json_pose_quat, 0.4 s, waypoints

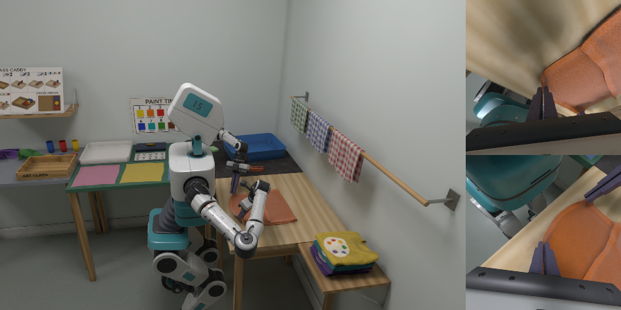R 274 -133 41, -25 41 -87, 82 58 4, 4. L 275 96 41, -25 -41 -87, 81 -58 4, 5. Base. Camera -33 -1416 1024, 18 88 -44, 98 -18 2
{"right": {"position": [0.274, -0.133, 0.041], "rotation": [0.213, -0.441, -0.862, -0.132], "gripper": 0.004}, "left": {"position": [0.275, 0.096, 0.041], "rotation": [0.132, 0.864, 0.438, -0.213], "gripper": 0.005}, "base": [0.000, 0.000, 0.000]}

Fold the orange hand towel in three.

{"right": {"position": [0.298, -0.133, 0.072], "rotation": [0.226, -0.502, -0.825, -0.125], "gripper": 0.000}, "left": {"position": [0.300, 0.095, 0.072], "rotation": [0.125, 0.827, 0.499, -0.228], "gripper": 0.006}}
